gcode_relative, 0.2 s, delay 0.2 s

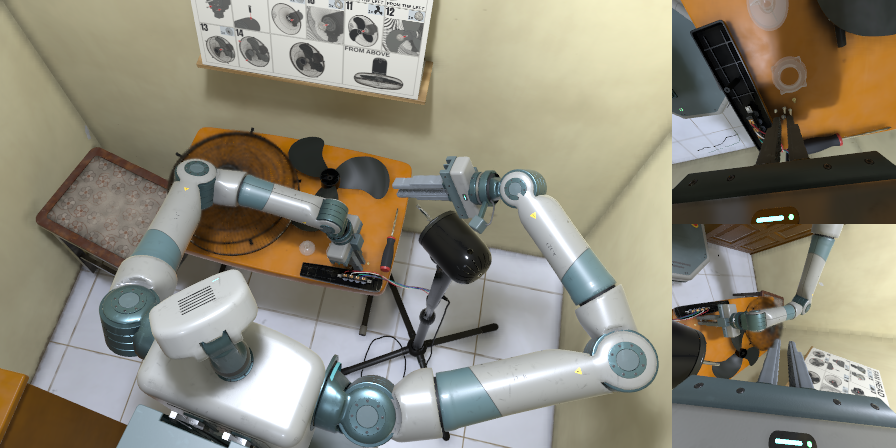R 524 -155 1133, 0 87 -50, 17 49 85, 14. L 509 -68 673, 0 -28 -96, 100 1 0, 11. Base. Camera -102 -276 2259, 40 18 -90, 35 -94 -3

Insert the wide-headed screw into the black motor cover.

T2 G91 G1 X0.5 Y0.7 Z0.1 A0.0 B0.0 C0.0 S8.2
